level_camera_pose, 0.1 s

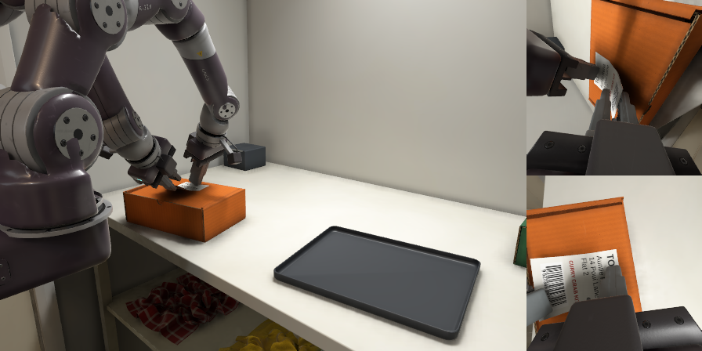R -171 267 929, -36 87 33, 50 -12 86, 0. L -211 247 842, 19 66 73, -35 74 -57, 14. Base. Camera 362, 0 27 96, 100 1 0
R457567482464587533550488586000 L447562461519566573465574443014 B500500500

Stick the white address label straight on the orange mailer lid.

R457568482464587533550488586002 L445559459518569570463571440014
